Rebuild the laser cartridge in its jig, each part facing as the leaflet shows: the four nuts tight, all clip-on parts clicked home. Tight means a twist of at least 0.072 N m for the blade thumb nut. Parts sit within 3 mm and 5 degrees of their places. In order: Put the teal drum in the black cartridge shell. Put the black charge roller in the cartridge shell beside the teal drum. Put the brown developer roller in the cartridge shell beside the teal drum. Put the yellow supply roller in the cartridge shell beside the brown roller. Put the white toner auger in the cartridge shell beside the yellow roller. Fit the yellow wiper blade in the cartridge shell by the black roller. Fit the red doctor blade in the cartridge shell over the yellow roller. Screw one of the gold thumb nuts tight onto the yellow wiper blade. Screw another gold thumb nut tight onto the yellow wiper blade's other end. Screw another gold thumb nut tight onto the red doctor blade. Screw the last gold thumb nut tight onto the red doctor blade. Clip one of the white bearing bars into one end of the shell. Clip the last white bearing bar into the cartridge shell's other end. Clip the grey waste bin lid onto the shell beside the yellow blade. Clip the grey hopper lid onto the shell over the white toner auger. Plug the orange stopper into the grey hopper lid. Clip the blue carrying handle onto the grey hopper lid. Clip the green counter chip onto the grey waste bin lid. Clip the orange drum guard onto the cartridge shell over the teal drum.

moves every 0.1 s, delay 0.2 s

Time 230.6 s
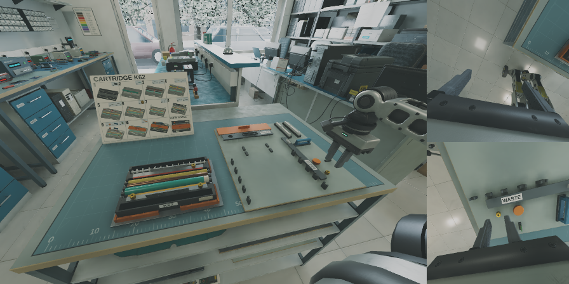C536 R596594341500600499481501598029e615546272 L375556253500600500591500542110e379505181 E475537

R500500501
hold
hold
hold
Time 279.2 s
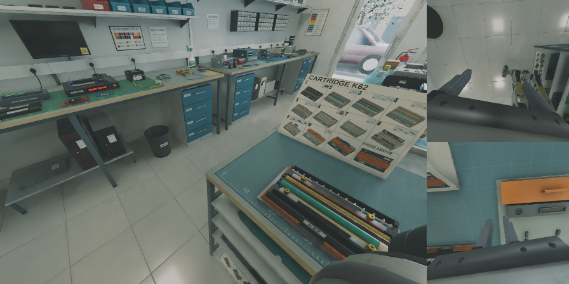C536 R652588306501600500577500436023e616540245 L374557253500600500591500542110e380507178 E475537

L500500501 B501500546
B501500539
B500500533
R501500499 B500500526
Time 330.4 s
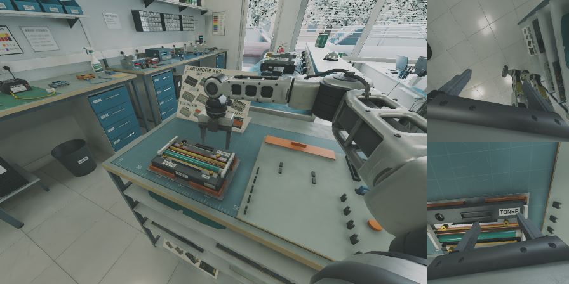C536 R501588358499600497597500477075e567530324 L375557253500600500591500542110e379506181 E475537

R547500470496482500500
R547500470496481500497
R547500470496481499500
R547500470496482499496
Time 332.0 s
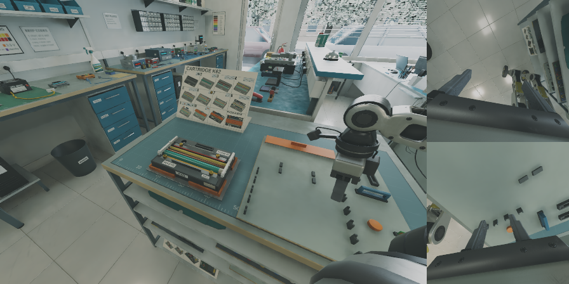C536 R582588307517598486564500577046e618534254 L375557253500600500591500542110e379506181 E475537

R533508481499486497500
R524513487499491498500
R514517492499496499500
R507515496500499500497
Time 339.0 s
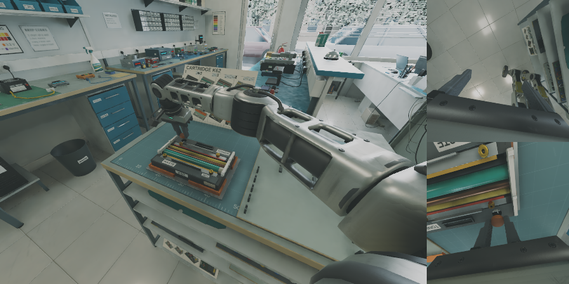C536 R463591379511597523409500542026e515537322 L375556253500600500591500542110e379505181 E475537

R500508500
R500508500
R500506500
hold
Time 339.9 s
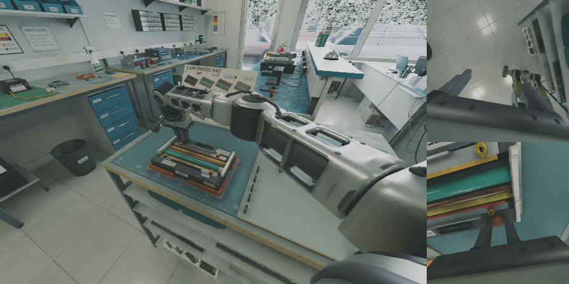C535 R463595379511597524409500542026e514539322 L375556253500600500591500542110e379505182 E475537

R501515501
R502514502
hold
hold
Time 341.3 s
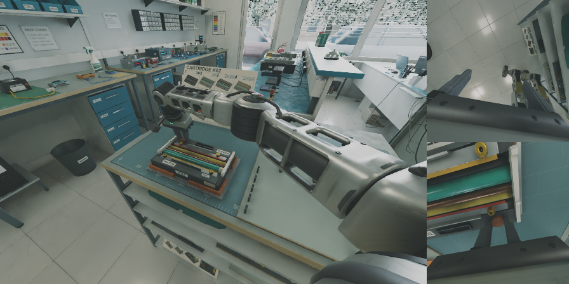C536 R463595379512597523410500543036e514539322 L375556253500600500591500542110e379505181 E475537

R500498500
R503489499
R509480497500502500503
R522482491499511500500e527489510
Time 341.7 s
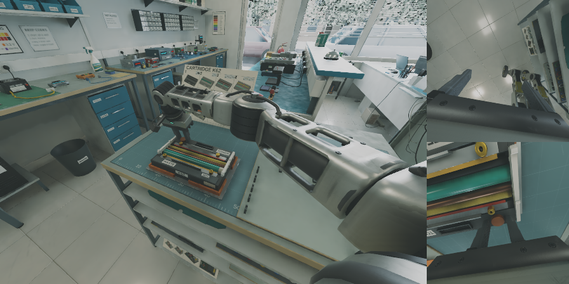C536 R463594379511597523410500543035e516538323 L375556253500600500591500542110e379505181 E475537

R535488486498520501504
R545494483498527501500
R550497480498531502503
R552500478498531502500
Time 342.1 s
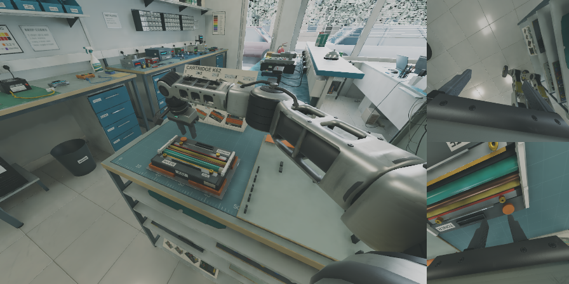C536 R475587375515597520420500560042e531535327 L375556253500600500591500542110e379505181 E475537

R553501479498531502504
R553502479498531502500
R552501479498531502503e550503492
R552501479498530502500e550501488
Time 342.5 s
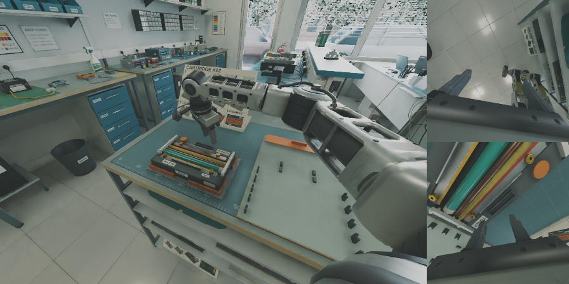C536 R497586366518598510455499590049e554538327 L375556253500600500591500542110e379505181 E475537

R552500479498530502504e550500484
R552501479499530502500
R552501479500531502503
R551501479500531503500
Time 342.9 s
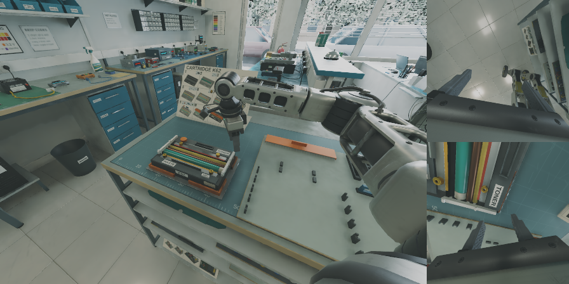C536 R520586357517599501499499600056e576538321 L375556253500600500591500542110e379505181 E475537

R551500480500530503503
R551501480500530502500
R551501480500530502504
R551500481501530502500
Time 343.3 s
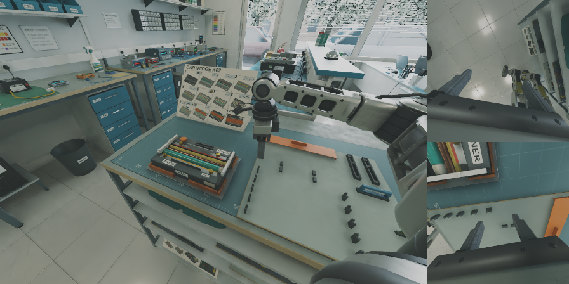C536 R542586348512599495543499590062e596537306 L375555253500600500591500542110e379505181 E475537

R550500481501530502503
R550500481502529501500
R551500481502529501504
R551500481502530501500
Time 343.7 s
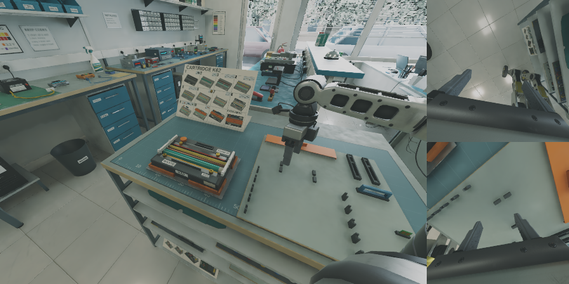C536 R564586339506600493579500562069e610534287 L375555253500600500591500542110e379505181 E475537

R551500482502530501503
R550500482502529500500e510494457
R551500482502529500504
R551501482502530500500
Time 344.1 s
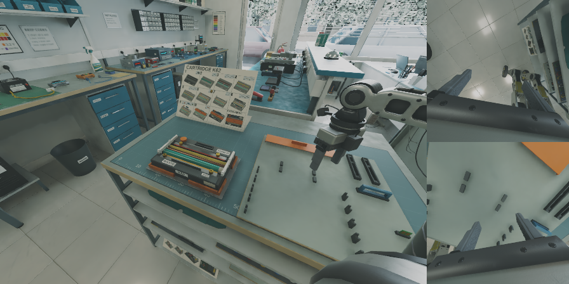C536 R586586331501600495598500521076e617529266 L375555253500600500591500542110e379505181 E475537

R550502482502531500503
R545503484503529499500
R539507486502526499500e499499478
R527511490501516499500e499502487
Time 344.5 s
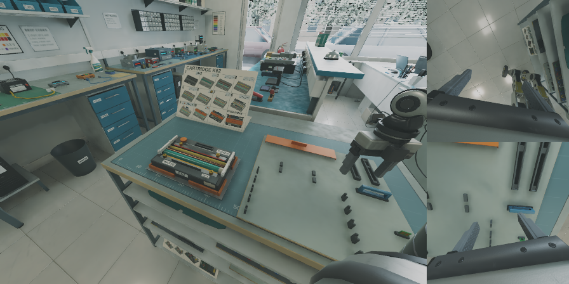C536 R608587323499600498597500475083e618528251 L375556253500600500591500542110e379505181 E475537

R516513494e500503494
R508508498
hold
R500501500
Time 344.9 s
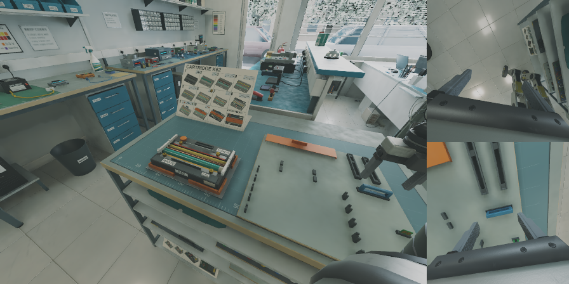C536 R619592319500600500590500457083e617528248 L375555253500600500591500542110e379505181 E475537

hold
hold
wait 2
R499507501
R499514501
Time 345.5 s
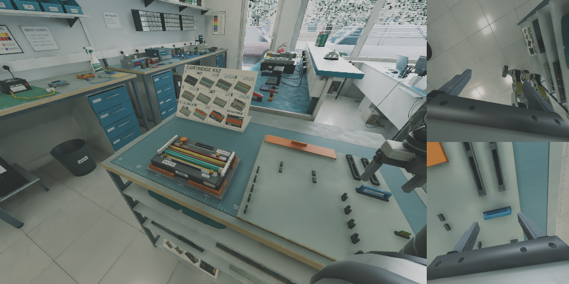C536 R619592319500600500590500457083e617528248 L375556253500600500591500542110e379505181 E475537

R500516501
R500516500
R500515500
R500512500
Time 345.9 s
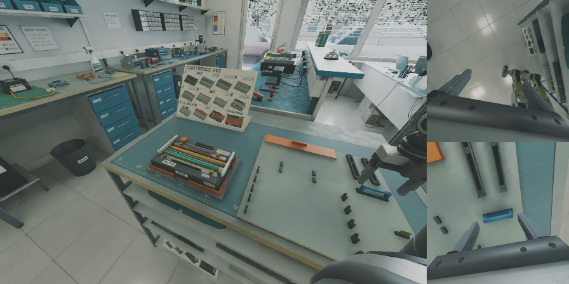C536 R619598320500600500590500457083e618529249 L375556253500600500591500542110e379505181 E475537

R500507500
hold
hold
R500500500500500500460
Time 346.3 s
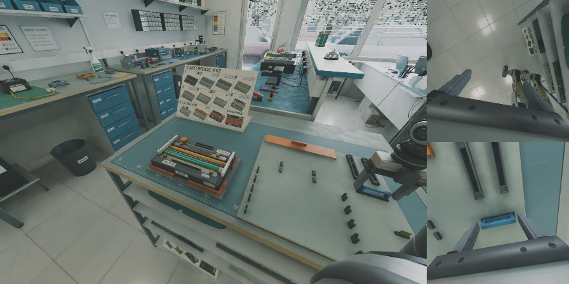C536 R619602320500600500590500457083e618529250 L375556253500600500591500542110e379505181 E475537

R500500500500500500460
R500500500500500500460
R500500500500500500490
R500500500500500500490
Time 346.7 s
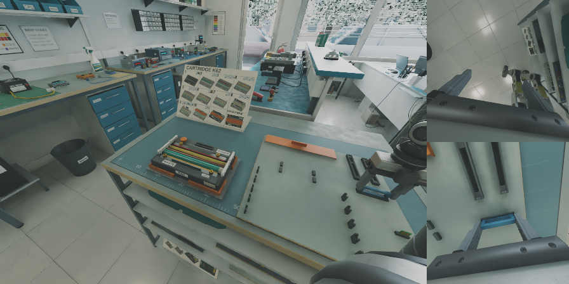C536 R619602320500600500590500457069e618529250 L375556253500600500591500542110e379505181 E475537

R500500500500500500490
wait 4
R499488500
R497475501
R489467504
R479467508e500499505
R466476513e501503512
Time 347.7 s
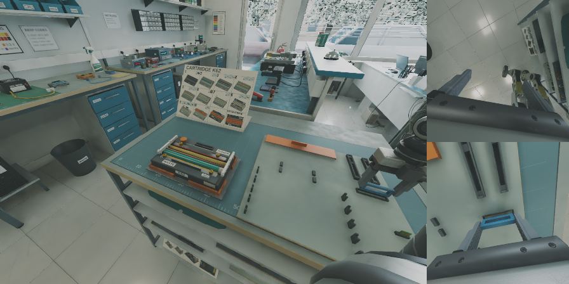C536 R618595320500600500590500457069e617528249 L375556253500600500591500542110e379505181 E475537

R455486516
R449493518
R448498519
R448500519
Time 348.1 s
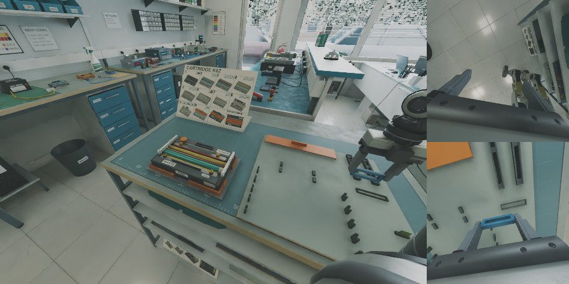C536 R601586326501600500590499457069e618529257 L375556253500600500591500542110e379505181 E475537

R448500519
R448500519
R447500519
R448500519
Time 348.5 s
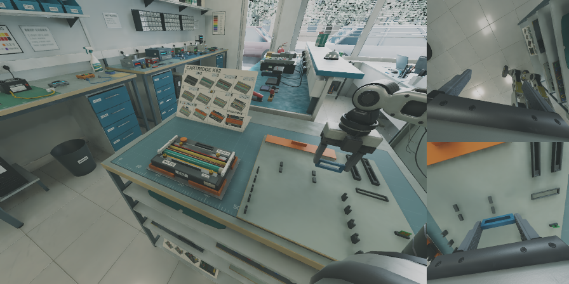C536 R579586334501600500590499457069e615531275 L375556253500600500591500542110e379505181 E475537

R448500519
R448500519
R448500519
R448500519
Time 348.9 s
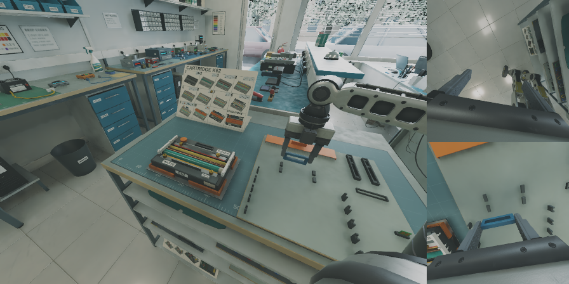C536 R556586342501600499590499457069e605535295 L375556253500600500591500542110e379505181 E475537

R448500519e465503538
R448500519e461503535
R448499519e458505532
R448501518e455503529
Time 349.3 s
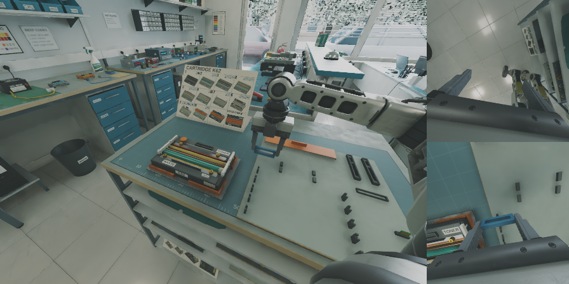C536 R533585351501600499590499457069e589538312 L375556253500600500591500542110e379505181 E475537

R448500519
R448499519
R448500518
R451500518
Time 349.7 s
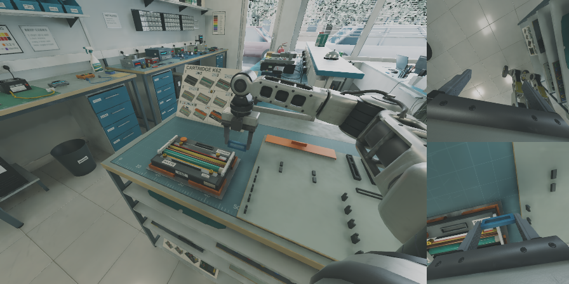C536 R510585359501600499590499457069e568539324 L375556253500600500591500542110e379505181 E475537

R455500517
R465500513
R476500509
R488500505
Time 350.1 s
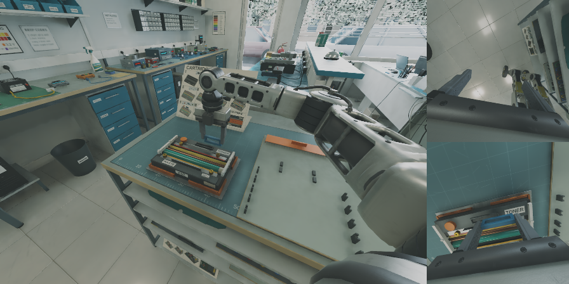C536 R489585366501600499590499457069e548539328 L375556253500600500591500542110e379505181 E475537

hold
hold
hold
hold
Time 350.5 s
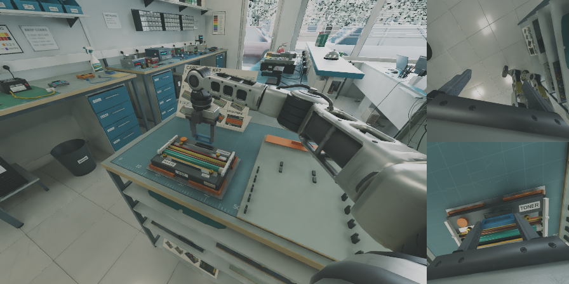C536 R485585368501600500590499457069e544538328 L375556253500600500591500542110e379505181 E475537

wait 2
R501505500
R501509500500500501500
R501511500
R501510500
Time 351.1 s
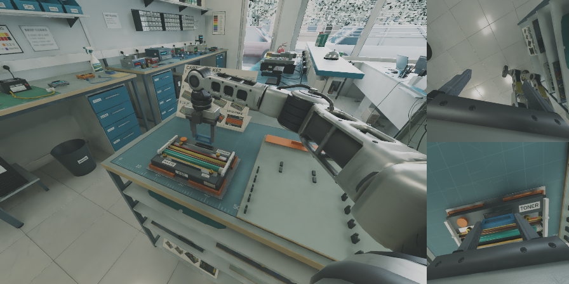C536 R485587368500600500590500457069e545540328 L375556253500600500591500542110e379505181 E475537

R500509500
R500508500
R500505500
hold
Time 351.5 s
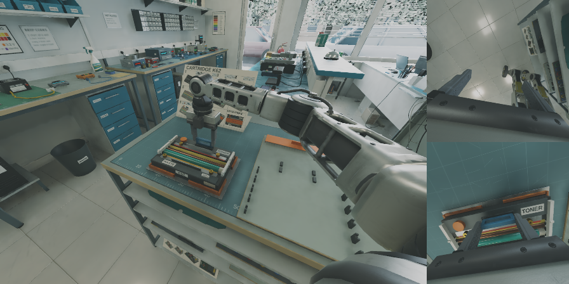C536 R485591368499600500590500457069e545542328 L375556253500600500591500542110e379505181 E475537

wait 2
R500505500
R500508500
R500511500
R500514500
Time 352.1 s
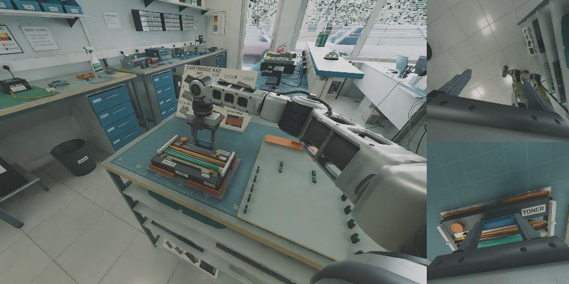C535 R485592368500600500590500457069e545542328 L375556253500600500591500542110e379505182 E475537

hold
hold
R500506501e502498500
R500500500
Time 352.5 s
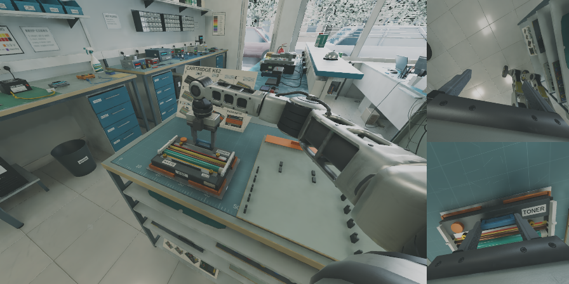C535 R485592368500600500590500457069e545542328 L375556253500600500591500542110e379505182 E475537

R500498500
hold
hold
R500498500500500501510
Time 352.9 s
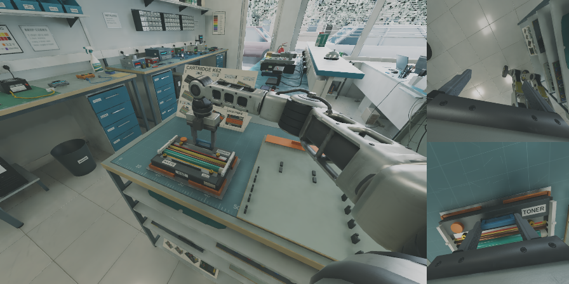C536 R485592368500600500590500457069e545541328 L375556253500600500591500542110e379505181 E475537

R500498500500500501508
hold
hold
R501494500
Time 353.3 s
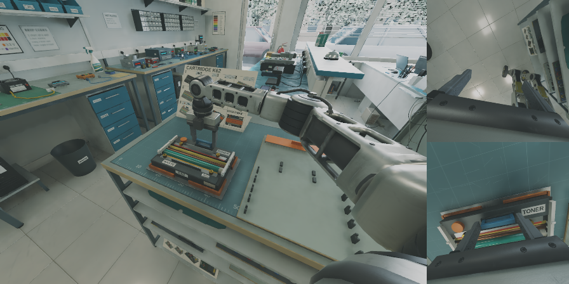C536 R485591368500600500590500457077e545541328 L375556253500600500591500542110e379505181 E475537

R502483499
R510477494499500500497
R524481485
R538488478498500501496
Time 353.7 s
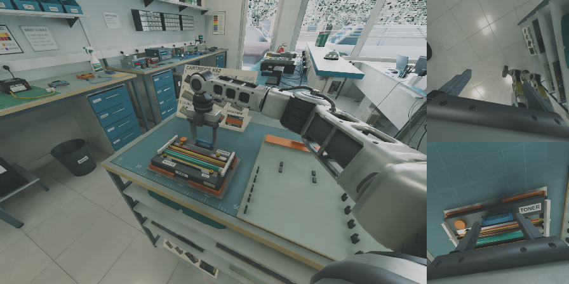C536 R487585367499600499590500457074e548538328 L375556253500600500591500542110e379505181 E475537

R544494473497500501500
R547498471497500501497
R547501471497500501500e551501481
R547501471496500501496e548498478
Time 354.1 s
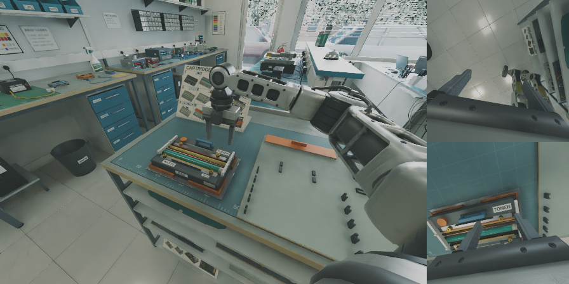C536 R505582356498600497590501457067e569539324 L375556253500600500591500542110e379505181 E475537

R547501471496500501500e548497473
R547501471497500501496
R547501471497500501500
R547501471497500501497
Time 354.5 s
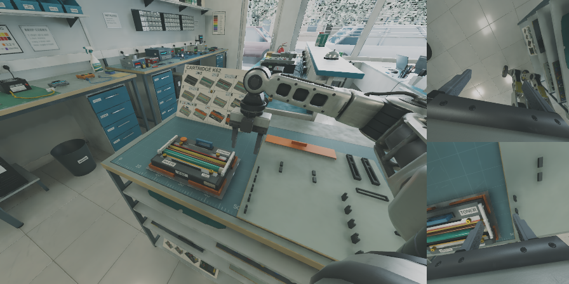C536 R525582344496600493590501457059e590538312 L375556253500600500591500542110e379505181 E475537

R547501472496500500500
R547501472497500500496
R547501471497500501500
R547500471497500501497
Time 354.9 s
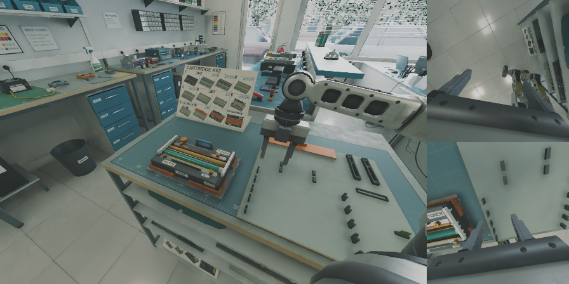C536 R546582331495599489590500457052e606535294 L375556253500600500591500542110e379505181 E475537

R547500472497500501500
R547501472497500501496e517491446
R547501471497500501500e511494448
R546500472497500501496
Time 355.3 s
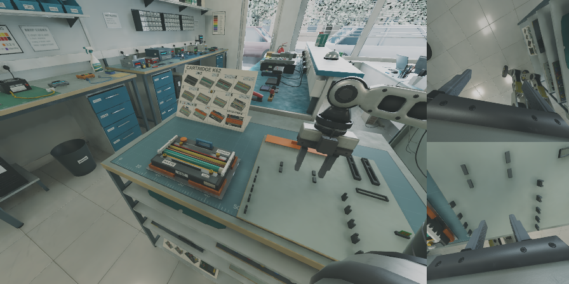C536 R566582319493599486590501457045e616530271 L375556253500600500591500542110e379505181 E475537

R546500472497500501500
R547500471497500500497
R547500471497500500500
R547502472497500501496e495498463
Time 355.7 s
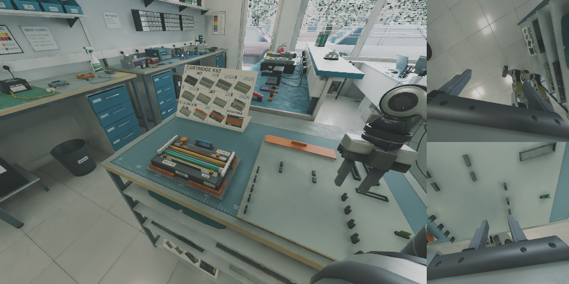C536 R586582306491598482590501457038e617527249 L375556253500600500591500542110e379505181 E475537

R546504473497500501500e494500468
R542509475497499501500e494499474
R536518479e495500482
R525523485499500499500e498504491
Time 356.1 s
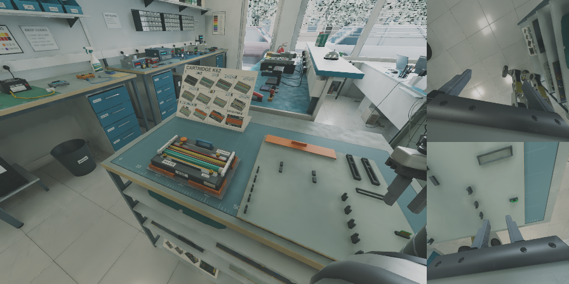C536 R606584294489597478590501457034e615525234 L375555253500600500591500542110e379505181 E475537

R512523492e500505498
R504517498500500500497
R501508500
hold
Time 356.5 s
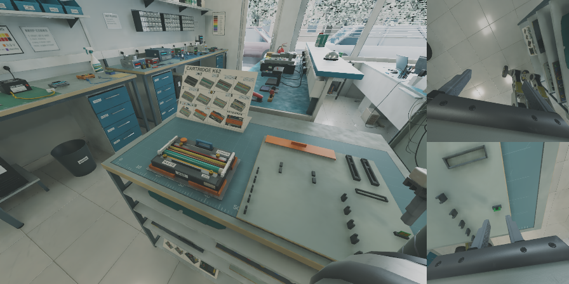C536 R613594290489597477591500457033e614528232 L375556253500600500591500542110e379506181 E475537

hold
hold
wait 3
R500509500
R500519500
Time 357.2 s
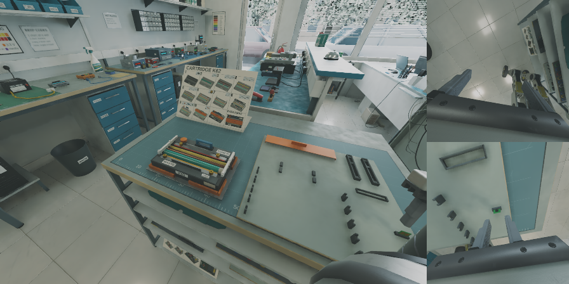C536 R613594290489597477591500458031e614528232 L375556253500600500591500542110e379505181 E475537

R500521501500500499500
R500518501
R500511500500500500500
hold
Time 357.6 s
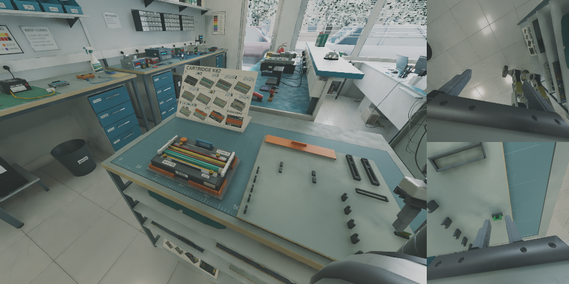C536 R613602290489597477591500457031e615529234 L375556253500600500591500542110e379505181 E475537

hold
R500500500500500500469
hold
hold
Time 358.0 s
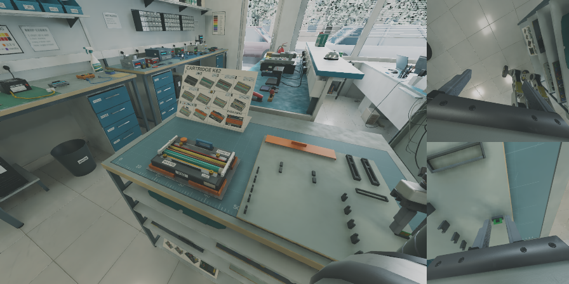C536 R613603290489597477591500458027e615529234 L375556253500600500591500542110e379505181 E475537

hold
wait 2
R499488500
R498475501
R494465502e498495496
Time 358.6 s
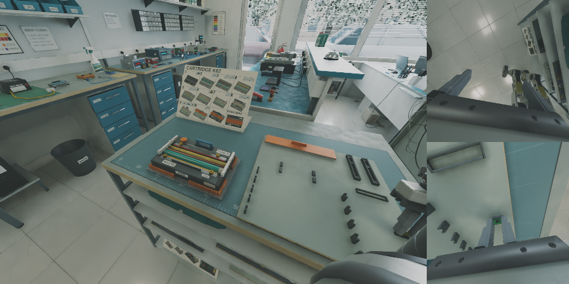C536 R613603290489597476591500458017e615528234 L375556253500600500591500542110e379505181 E475537

R487462504e499497499
R476467507
R464474511
R455485514
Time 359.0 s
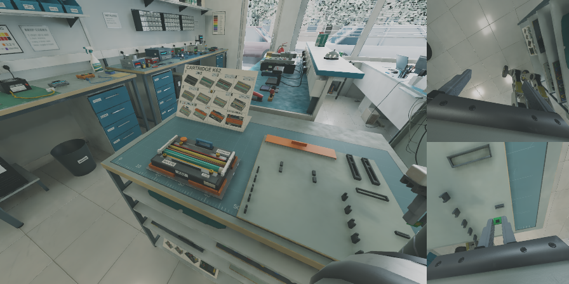C536 R609587291489597477590500457017e614526233 L375556253500600500591500542110e379505181 E475537

R450493516
R448498516
R448499516e505506537
R448500516e504509541
